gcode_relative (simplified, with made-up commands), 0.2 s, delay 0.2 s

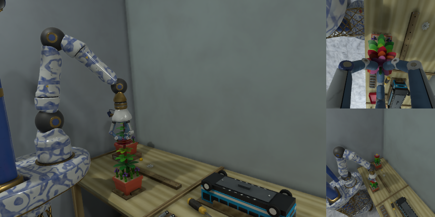R 291 -195 266, -1 0 -100, 80 -60 0, 13, tips 0 -15 132, 13 7 132, -11 6 131. Base. Camera -501 -929 599, 83 53 -18, 53 -85 -6

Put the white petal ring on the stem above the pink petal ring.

G91 G1 X0.2 Y0.1 Z2.1 A0.0 B0.0 C0.0 S18.5
